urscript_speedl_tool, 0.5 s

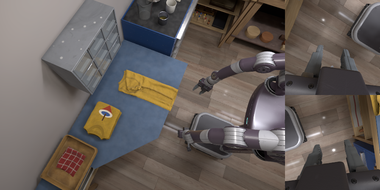R 430 1150 436, -30 95 -11, -85 -21 49, 50. L 289 1166 117, 2 98 20, 100 -1 -8, 40. Base. Camera 1957, 0 94 33, 100 0 0

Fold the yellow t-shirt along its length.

speedl(in_tool([0.032, 0.025, 0.013, 0.22, -0.28, -0.13]), a=5) # right
rq_move(105) # right
speedl(in_tool([0.055, -0.005, 0.012, 0.04, -0.24, 0.22]), a=5) # left
rq_move(113) # left
set_base([0.000, 0.000, 0.000])
